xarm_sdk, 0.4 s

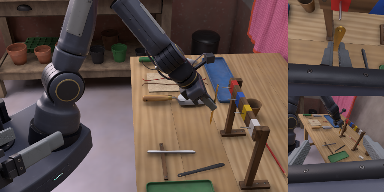R 393 -78 427, -14 97 -21, 91 21 35, 110. L 401 507 155, 46 45 -77, 70 -71 0, 10. Camera 760 -226 773, -53 60 -60, 75 66 0
right.set_servo_cartesian([393.0, -77.7, 426.6, 121.5, -65.9, 159.0])
right.set_gripper_position(850)
left.set_servo_cartesian([400.9, 506.6, 154.6, -180.0, -39.9, 44.8])
left.set_gripper_position(78)

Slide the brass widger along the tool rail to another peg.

right.set_servo_cartesian([392.9, -77.3, 426.7, 121.4, -65.9, 159.1])
left.set_servo_cartesian([406.6, 514.0, 152.6, -179.9, -40.1, 44.8])
left.set_gripper_position(2)
